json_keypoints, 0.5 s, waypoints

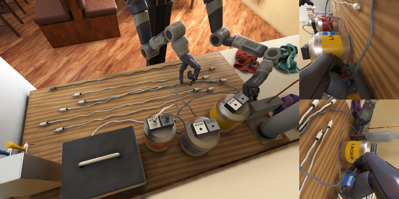R 532 -68 163, 51 -35 -79, 41 90 -14, 16, tips 15 25 124, 15 68 126, 6 43 74, -10 40 66, -22 39 60. L 665 276 56, 73 -2 -69, 2 100 0, 12, tips 15 -27 124, 15 -66 125, 7 -44 74, -10 -40 66, -21 -39 59. Base. Camera 908 -370 736, -50 15 -85, 29 96 0
{"right": {"points": [470.2, -26.6, 257.0, 524.4, -84.5, 165.2, 539.0, -52.1, 160.4], "thumb": [14.7, 25.0, 124.1], "index": [15.4, 68.3, 125.6], "middle": [6.3, 43.3, 74.3], "ring": [-9.7, 40.3, 65.6], "little": [-21.6, 38.7, 59.6]}, "left": {"points": [578.0, 277.7, 138.5, 665.3, 292.0, 55.8, 664.7, 259.5, 55.9], "thumb": [14.7, -27.5, 124.3], "index": [15.3, -66.1, 125.3], "middle": [6.5, -43.7, 73.7], "ring": [-9.6, -40.4, 65.9], "little": [-21.1, -38.7, 59.3]}, "base": [0.0, 0.0, 0.000]}

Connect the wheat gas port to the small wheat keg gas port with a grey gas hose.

{"right": {"points": [574.8, -74.0, 269.1, 636.6, -86.6, 165.5, 631.4, -51.6, 164.2], "thumb": [14.8, 24.9, 124.1], "index": [14.5, 68.0, 125.6], "middle": [6.3, 43.3, 74.0], "ring": [-9.8, 40.3, 65.5], "little": [-21.2, 38.7, 59.5]}, "left": {"points": [578.0, 277.7, 138.6, 665.3, 291.9, 55.9, 664.6, 259.5, 56.0], "thumb": [14.8, -27.2, 124.1], "index": [15.2, -66.1, 125.2], "middle": [6.5, -43.9, 73.7], "ring": [-9.7, -40.5, 65.4], "little": [-20.5, -38.7, 58.9]}}
